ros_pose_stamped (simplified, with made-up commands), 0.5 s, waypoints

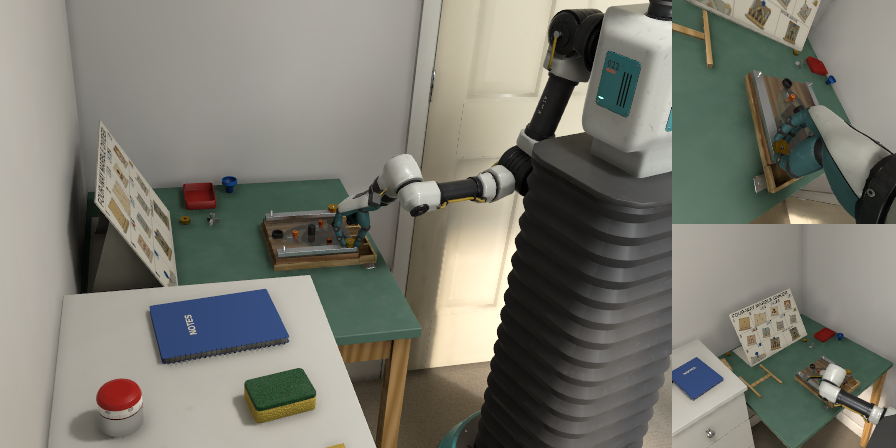R 427 -351 62, 0 0 -100, 56 -83 0, 15, tips 14 32 124, 26 60 125, 9 64 125, -10 42 57, -22 41 51. Base. Camera 1250 978 978, -44 -75 -49, -88 48 6
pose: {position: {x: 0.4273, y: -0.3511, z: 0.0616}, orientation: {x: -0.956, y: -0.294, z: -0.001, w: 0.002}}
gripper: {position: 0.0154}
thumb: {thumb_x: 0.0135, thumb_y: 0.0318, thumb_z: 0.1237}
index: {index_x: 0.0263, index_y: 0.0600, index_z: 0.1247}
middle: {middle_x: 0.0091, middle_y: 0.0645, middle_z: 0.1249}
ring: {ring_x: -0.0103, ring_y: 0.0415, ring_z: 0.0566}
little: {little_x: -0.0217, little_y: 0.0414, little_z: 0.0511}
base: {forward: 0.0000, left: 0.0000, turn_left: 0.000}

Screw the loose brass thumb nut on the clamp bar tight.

pose: {position: {x: 0.4292, y: -0.3515, z: 0.0618}, orientation: {x: -0.994, y: -0.107, z: -0.001, w: 0.001}}
gripper: {position: 0.0003}
thumb: {thumb_x: 0.0245, thumb_y: 0.0738, thumb_z: 0.1007}
index: {index_x: 0.0203, index_y: 0.0400, index_z: 0.1157}
middle: {middle_x: 0.0051, middle_y: 0.0415, middle_z: 0.1129}
ring: {ring_x: -0.0102, ring_y: 0.0437, ring_z: 0.0554}
little: {little_x: -0.0213, little_y: 0.0414, little_z: 0.0509}
base: {forward: 0.0001, left: 0.0001, turn_left: 0.000}
